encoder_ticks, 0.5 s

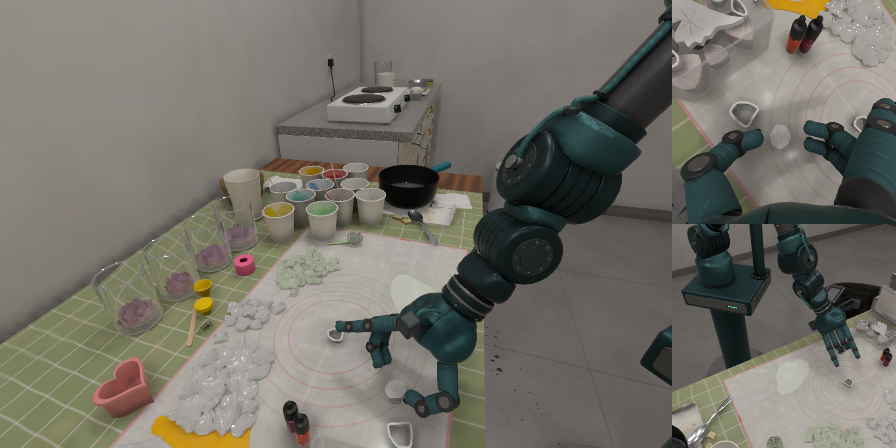R joints -62 41 116 -12 -12 51, 265 600 39, 8 59 -80, 97 14 21, 43, tips 0 -32 129, 35 98 133, 12 29 131, -12 30 130, -35 98 132. Camera 37 768 468, 79 -33 -52, -41 -91 -5
1346,2519,3365,1909,1913,2626,43,0,-32,129,35,98,133,12,29,131,-12,30,130,-35,98,132

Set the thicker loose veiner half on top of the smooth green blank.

1353,2379,3438,1908,1981,2634,46,0,-33,129,35,104,128,12,31,130,-12,31,130,-35,102,129
